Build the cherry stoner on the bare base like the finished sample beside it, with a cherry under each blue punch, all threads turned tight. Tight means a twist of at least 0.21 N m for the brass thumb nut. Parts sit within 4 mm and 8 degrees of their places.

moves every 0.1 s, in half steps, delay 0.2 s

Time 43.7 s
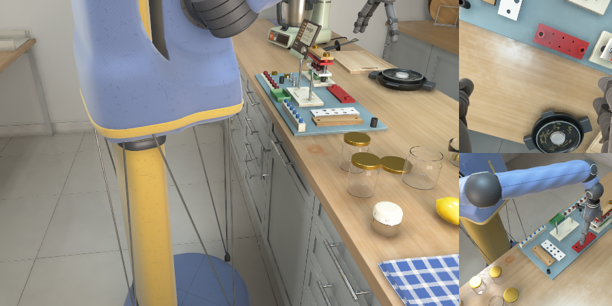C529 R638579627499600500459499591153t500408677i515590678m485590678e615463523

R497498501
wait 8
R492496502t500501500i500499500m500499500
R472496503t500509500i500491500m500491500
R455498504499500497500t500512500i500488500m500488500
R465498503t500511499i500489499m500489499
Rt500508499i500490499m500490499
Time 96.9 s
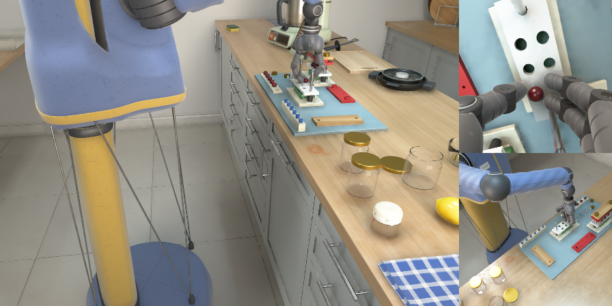C529 R579626638500600500402500520021t500478677i515520678m485522679e584491541

R446464503500502500500
R414470515
R389480538e484488554
R391502567498502499500
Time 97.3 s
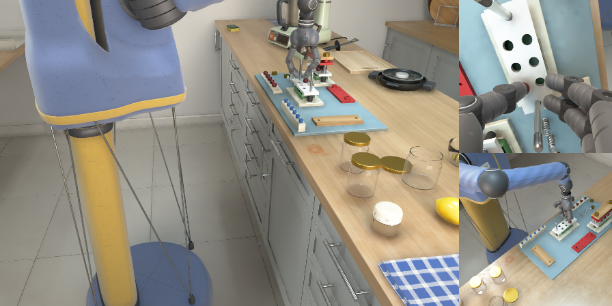C529 R569619640500600501402500521021t500477677i515521678m485521678e582486542

R415528597
R447554592
R475568560e494554568
R491556525e502540530
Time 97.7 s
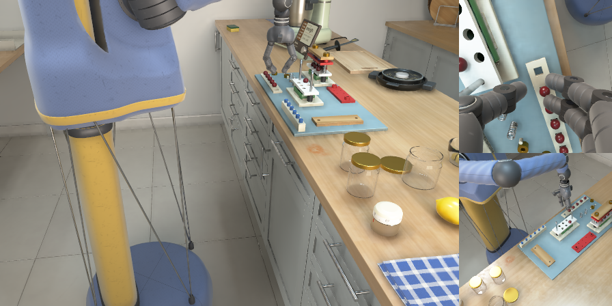C529 R550624657501600499403501522022t500477677i515521678m485521678e578490564

R497532505
R497510498
hold
hold
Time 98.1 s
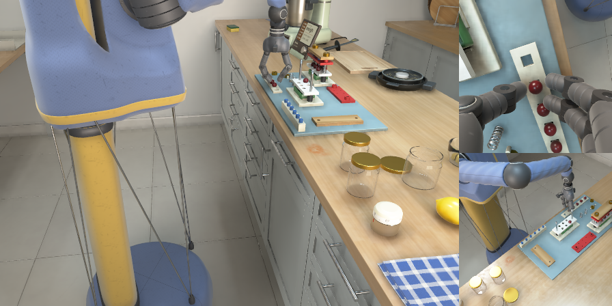C529 R549633660500600500403500522022t500477677i515521678m485521678e578496569

R498500503
hold
hold
hold
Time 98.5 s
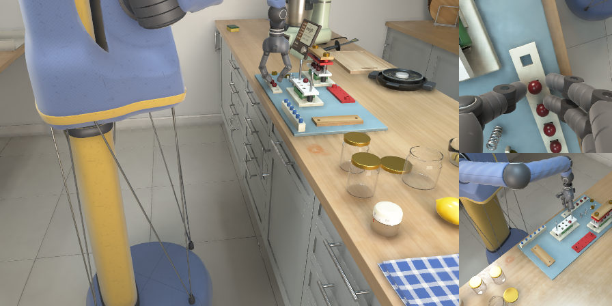C529 R549633660500600500403500522022t500477677i515521678m485521678e578496569

R498496499
hold
hold
hold
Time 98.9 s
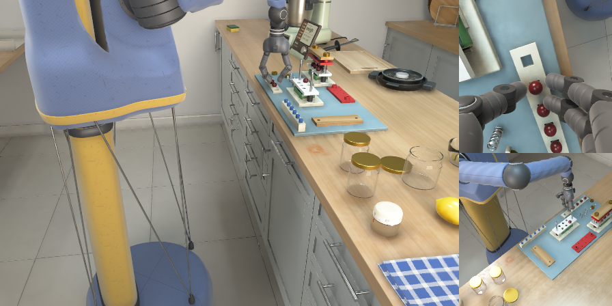C529 R550633660500600500403500522022t500477677i515521678m485521678e578496569

R497518501
R497534501
R497526501
hold
hold
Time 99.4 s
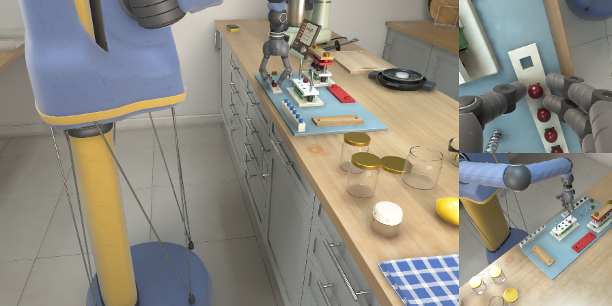C529 R550637660500600500403500522022t500477677i515521678m485521678e578499569

hold
hold
Rt500505499i500496500m500497500
Rt500506499m500496500
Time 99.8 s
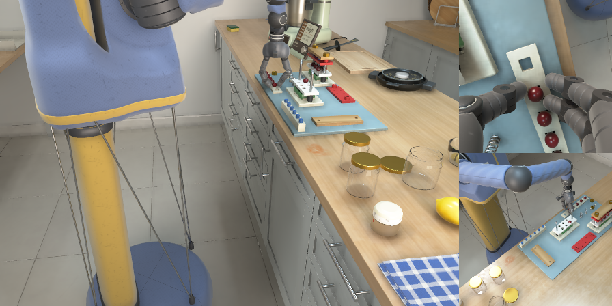C529 R549638660500600500403500522022t500477677i515521678m485521678e579500570

Rt500506500i500496500m500496500
Rt500504500i500496500m500499500
Rt500499500i500496500m500501500
Rt500502499i500499500m500498500
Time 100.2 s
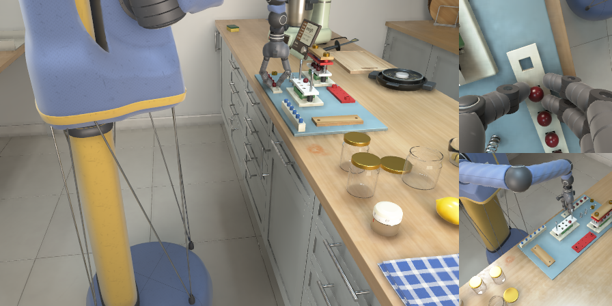C529 R550638660500600500403500522013t500482677i515517678m485519678e579500570

Rt500505498i500498499m500495499
Rt500508497i500497498m500493498
hold
Ri500497499m500494498
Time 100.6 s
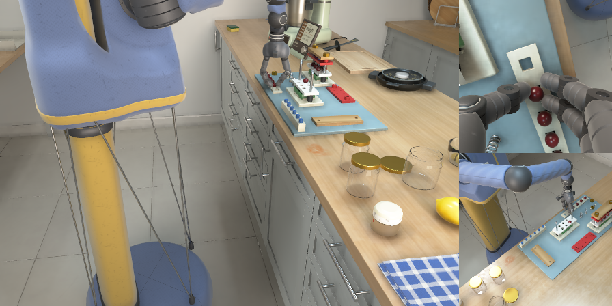C529 R550638660500600500403500522010t500484676i515514677m485519678e579500570

Rt500501500i500500501m500496499
Ri500501501
Rt500502500
R497498501
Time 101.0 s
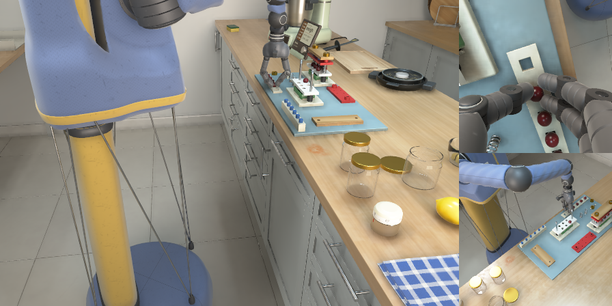C529 R550638660500600500403500522006t500486675i515512677m485517678e579500570

R497494501
R497486498t500503499i500499500m500496499
R499474480500504500500
R501464458500508500500t500503499e511476454
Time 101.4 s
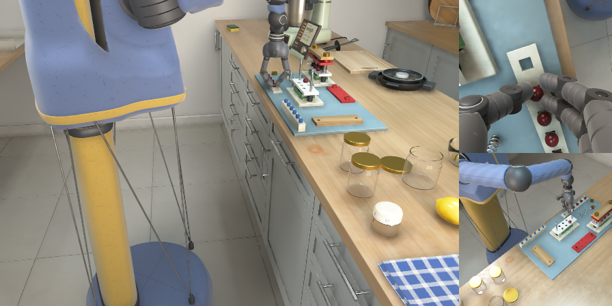C529 R550637660500600500403500522006t500487676i515513677m485516678e579499569

R512452431500514500500t500503499i500498499m500498499e517466427
R525446414500518500500t500497502i500501501m500500501e519466405
R537454433500516500500t500498501i500501501m500501501e516476417
R524478470t500496501m500500501e507492464
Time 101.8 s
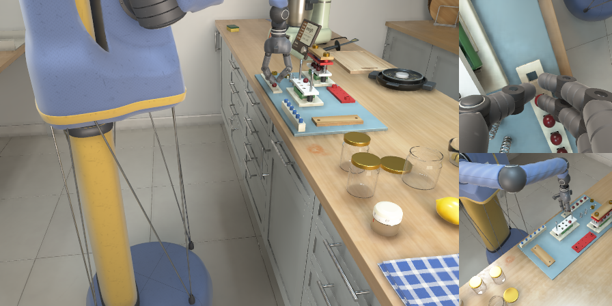C529 R552629648501600500405501530000t500490675i515511677m485513677e582491553

R506494499497502501500t500498501
hold
hold
hold
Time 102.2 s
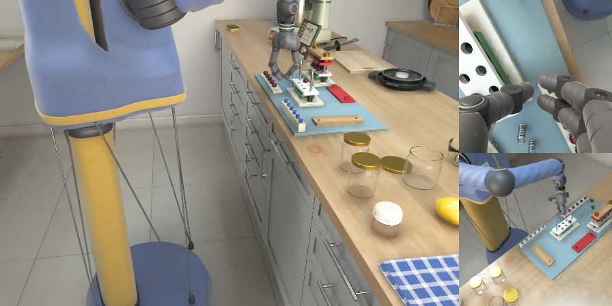C529 R556625642500600500406500535005t500486676i515513678m485513678e582490549

R490494515t500498499i500502500m500502500
R482494538t500491499i500509500m500508500
R474508562t500492500
R468524575e485526574
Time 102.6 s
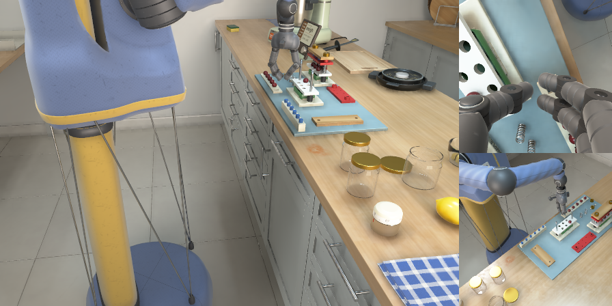C529 R555624645500600500406500535007t500485676i515514678m485514678e581490553

R472532565e487526563
R479532543
R490524520m500501500
R497512505
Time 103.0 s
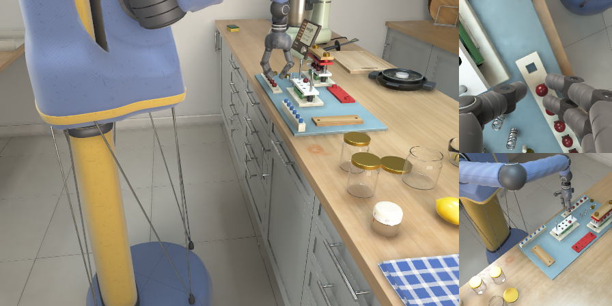C529 R550630658500600499406500535021t500478677i515522678m485521678e578496567

R498504499
hold
hold
R496498502
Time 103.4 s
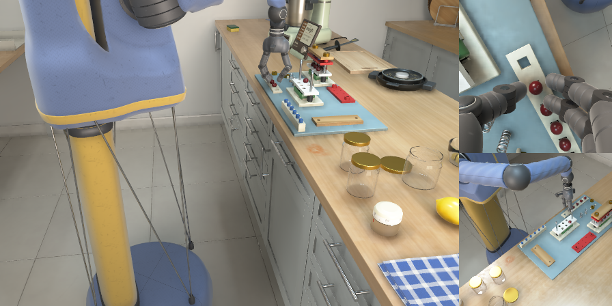C529 R549633660500600500406500535022t500478677i515522678m485521678e578497568

hold
hold
R497518501
R496536502
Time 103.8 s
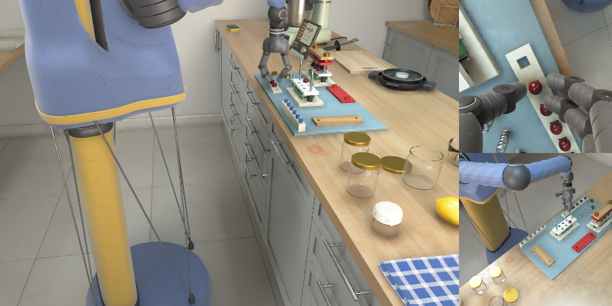C529 R549633660500600500406500535022t500478677i515522678m485522678e578497568

R496528502
hold
hold
hold
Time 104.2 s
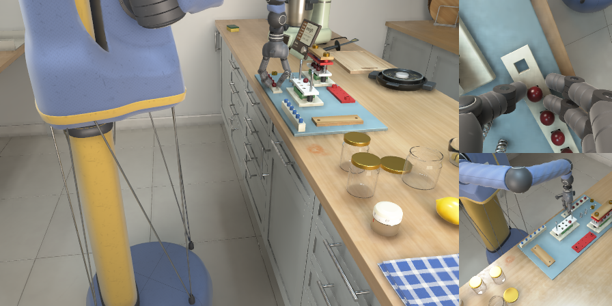C529 R549638660500600500406500535022t500478677i515522678m485522678e579501569

hold
hold
R498498503
hold
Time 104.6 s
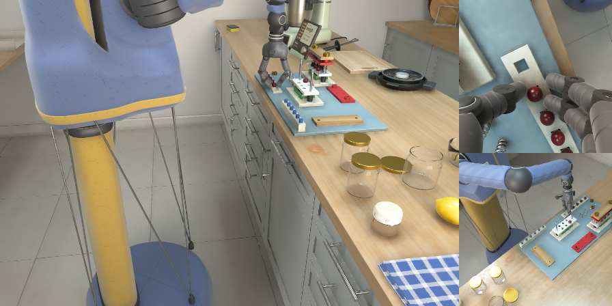C529 R549638660500600500406500535022t500478677i515522678m485522678e579501569

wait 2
Rt500505500i500496500m500496500
hold
Rt500505500i500496500m500496500
Rt500501500i500495500m500496500
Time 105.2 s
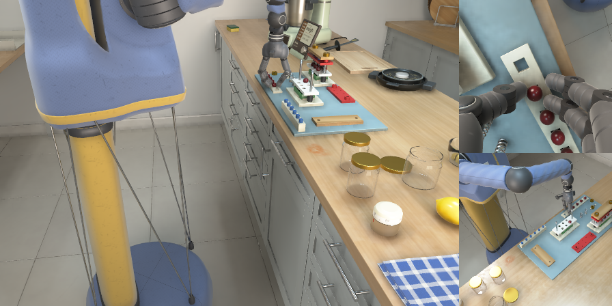C529 R549638660500600500406500535020t500478677i515521678m485521678e579501570

Rm500495500
Rt500502499i500501500m500499500
Rt500505498i500500499m500499499
Rt500508497i500498498m500497498
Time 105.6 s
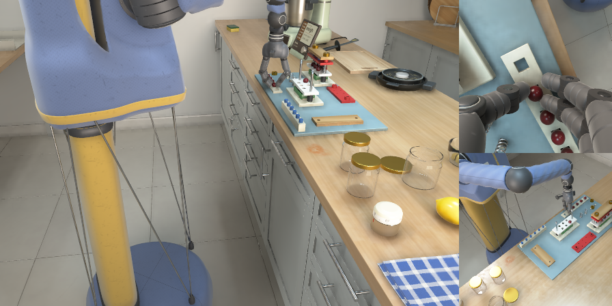C529 R549638660500600500406500535012t500481677i515515678m485517678e579501570

Rt500509497i500496498m500495497
Rt500507498m500494498
Rt500505498m500493498
hold
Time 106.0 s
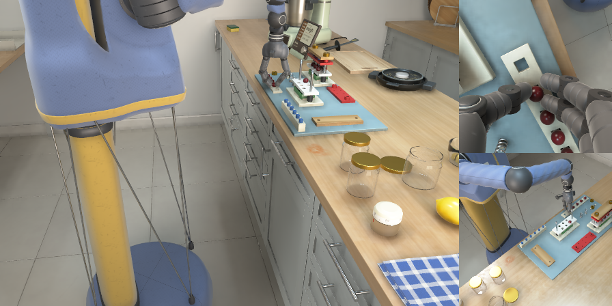C529 R549638660500600500406500535008t500485676i515514676m485518678e579501570

Ri500499500
hold
hold
R497494501
R497486498
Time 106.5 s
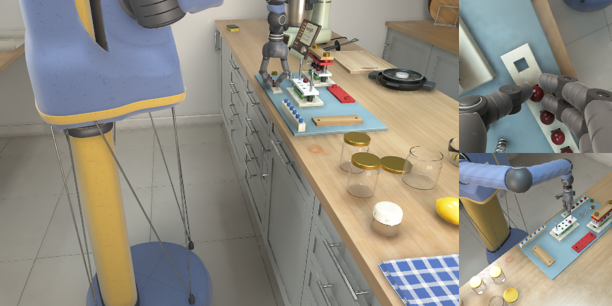C529 R549638660500600500406500535007t500485676i515512676m485518678e579501570

R499474480500502500500
R501464458500504500500e511474454
R513452429500506500500e516462424
R529444412500508500500e520460401
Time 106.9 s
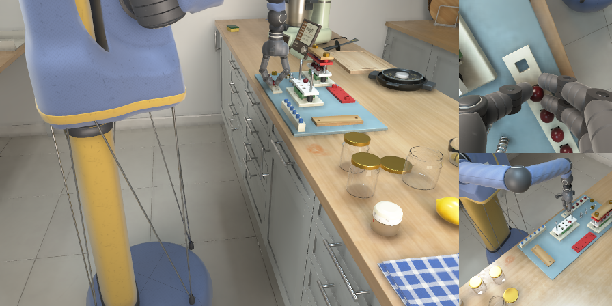C529 R549635659500600500407500536007t500485676i515512676m485518678e579499567

R559444421499510502500e517466401
R582450444499510502500
R582466470497508501500m500492497
R565484488497506501500
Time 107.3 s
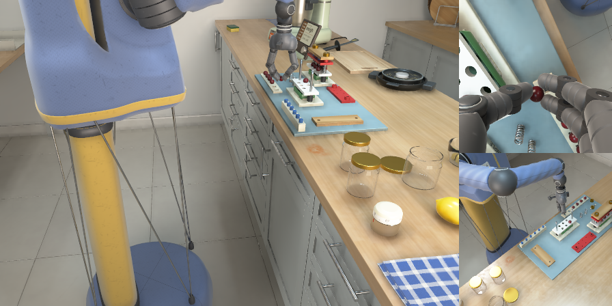C529 R559623640500600501409500542007t500485676i515512676m485518678e583489543

R533498500
R508506503
R497504501
hold
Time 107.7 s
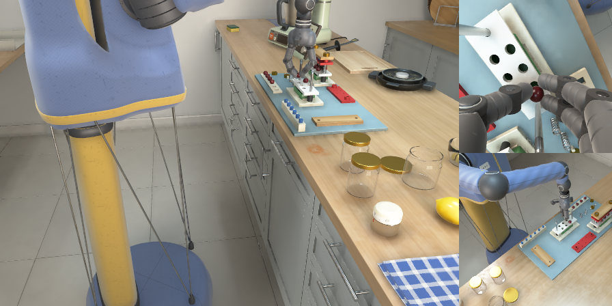C529 R571621638499600500411499545007t500485676i515512676m485517678e584489540

hold
hold
R499502502
R499510502
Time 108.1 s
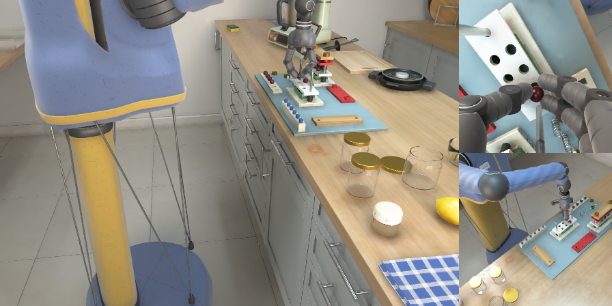C529 R571621637500600500411500545007t500485676i515512676m485517678e584489540

R499518502
R497524501
R497516501e502510504
hold
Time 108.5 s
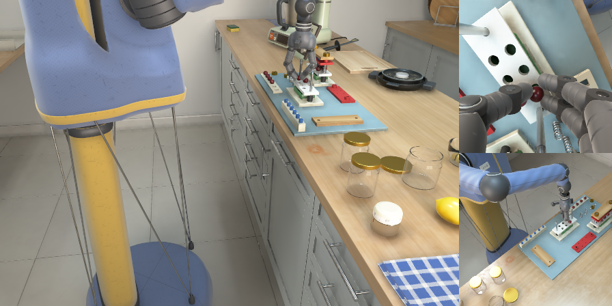C529 R571624637500600500411500545007t500485676i515512676m485517678e585491540

hold
hold
R497496501t500503499m500494498
Rt500501500m500498499
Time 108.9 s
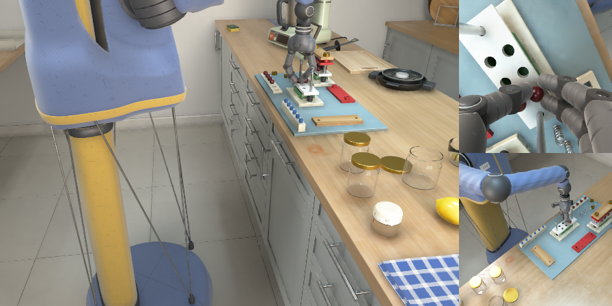C529 R571626637500600500411500545007t500485676i515512676m485517678e585492541

R499496502t500499500i500501500m500501500
Rt500498500i500502500m500502500
Rt500497500i500504500m500503500
hold
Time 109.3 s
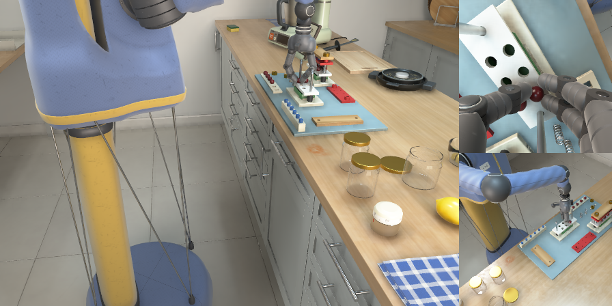C529 R572626637500600500411500545010t500483676i515513676m485519678e585492541

Rt500497500i500504501m500501500
R497496501t500496500i500505501m500501500
R497484501i500505502
R492472502
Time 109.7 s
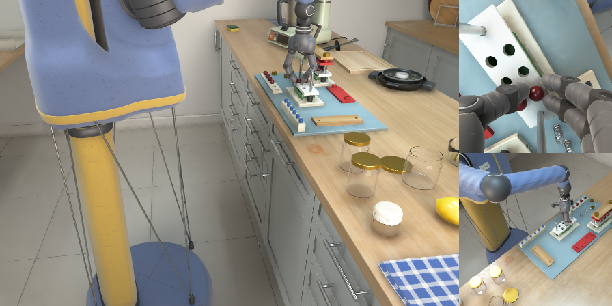C529 R572626637500600500411500545017t500480676i515517676m485521678e585492541

R466466511500494500500t500499500
R436470528500484500500
R411488556498474499500i500501500e482490572
R401508581498468499500e474500605
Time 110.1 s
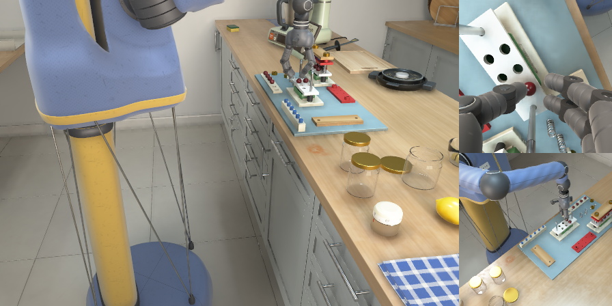C529 R565620640500600501408500540021t500478676i515520678m485521678e583488543

R421528606500466500500e469516621
R454540618500468500500e469530616
R478548596500476500500e475542596
R492548567502484501500e483540566
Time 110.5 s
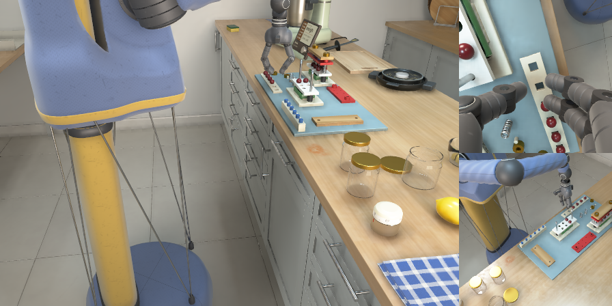C529 R549625662500600499401500517021t500478676i515521678m485522678e576490569

R498532532503492499500e495528530
R499514509
R498502499
R499500497
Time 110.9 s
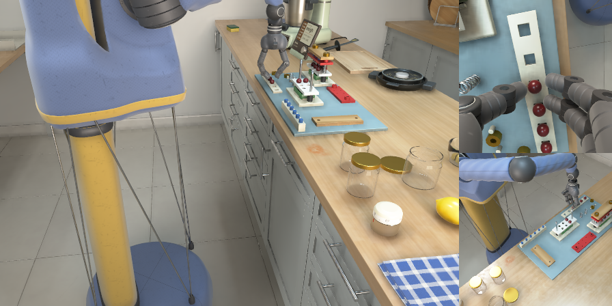C529 R548633671500600500400500509021t500478676i515521678m485522678e573495578

hold
hold
R499518502
R499536502
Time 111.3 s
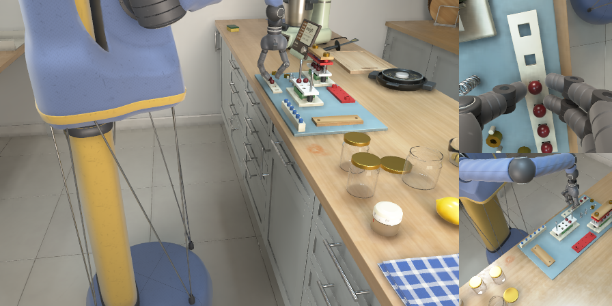C529 R548633671500600500400500509021t500478676i515521678m485522678e574496578

R497528501
hold
hold
hold
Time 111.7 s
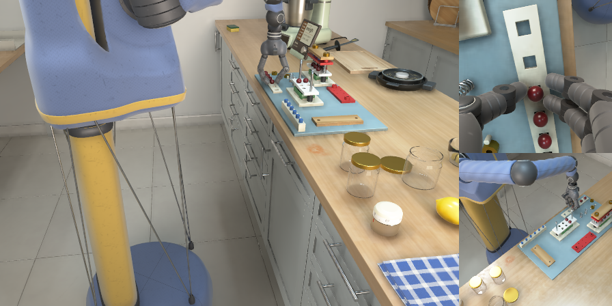C529 R548638671500600500400500509021t500478676i515521678m485521678e574500579

hold
Rt500504500i500496500m500495500
hold
Ri500496500m500495500
Rt500504500i500495500m500499500
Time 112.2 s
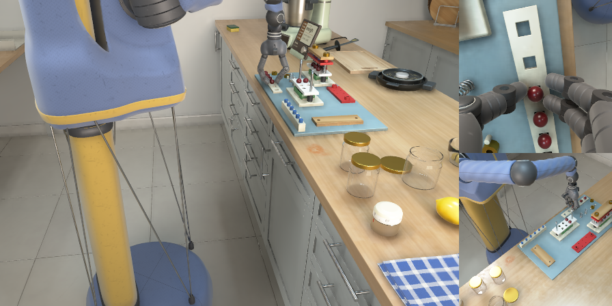C529 R548638671500600500400500509018t500479676i515520678m485520678e574500579

Rt500499500m500501500
Rt500501500i500499500m500497499
Rt500503498i500499499m500494498
Rt500507497i500497498m500493497
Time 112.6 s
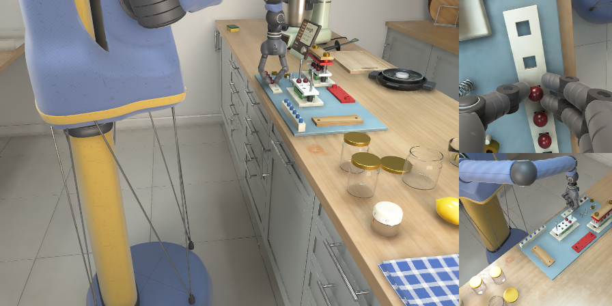C529 R548638671500600500400500509013t500481676i515515678m485519678e574500579

Rm500494498
Rt500506498
hold
Rm500494498
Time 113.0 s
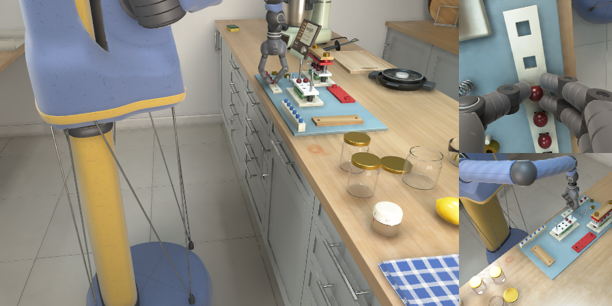C529 R548638671500600500400500509009t500483675i515513676m485516677e574500579

Rt500504499
R497494501m500493498
R497490501
R499476497
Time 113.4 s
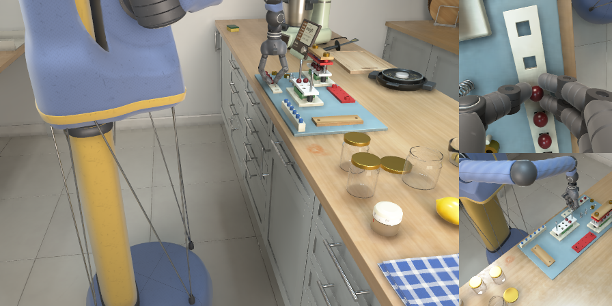C529 R548638671500600500400500509008t500484675i515512676m485517678e574499579

R498458492
R501442472e504458464
R508430443500498500500
R520430418
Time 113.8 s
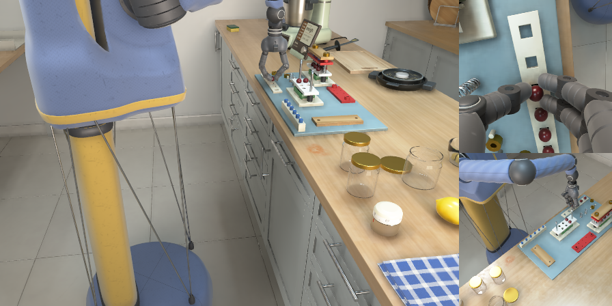C529 R549632669500600500400500509008t500484675i515512676m485516678e575493574

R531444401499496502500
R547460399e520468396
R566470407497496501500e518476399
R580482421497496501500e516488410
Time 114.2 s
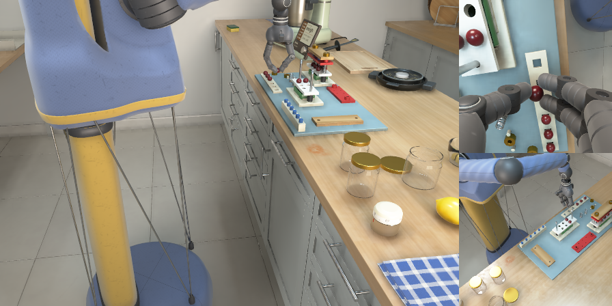C529 R554618650500600501400500507008t500484675i515512676m485516678e579483552

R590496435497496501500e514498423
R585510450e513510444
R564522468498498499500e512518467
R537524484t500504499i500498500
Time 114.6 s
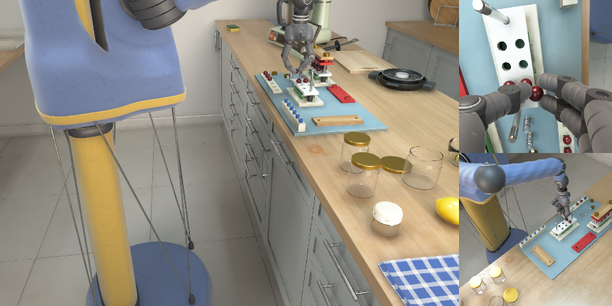C529 R573616633500600500400500504008t500484675i515512676m485516678e582482535

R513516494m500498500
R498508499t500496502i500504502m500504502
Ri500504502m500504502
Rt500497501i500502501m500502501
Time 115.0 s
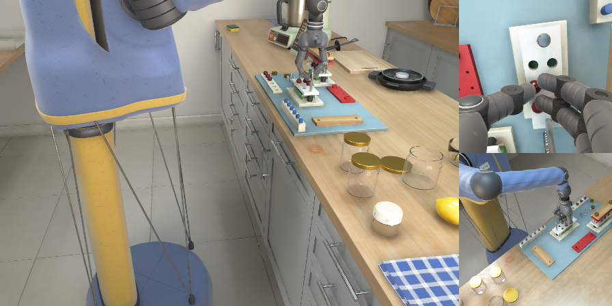C529 R581621630500600500400500503000t500489674i515511676m485510676e583485533

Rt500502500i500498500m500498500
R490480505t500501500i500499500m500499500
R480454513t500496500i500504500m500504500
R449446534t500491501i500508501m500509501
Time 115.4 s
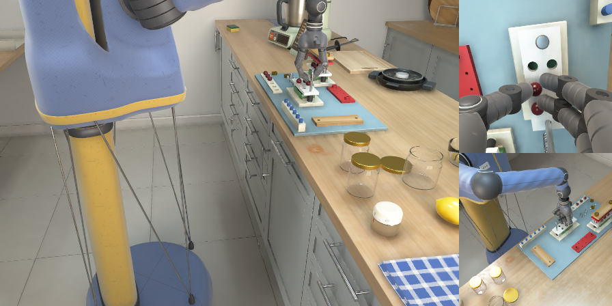C529 R580621630500600500400500503004t500486676i515513677m485512677e583484533

R414456558i500508501m500509501e484478554
R401478581t500495501e480490585
R403500597500500500500m500503500e480508604
R415522607i500501500e480526614
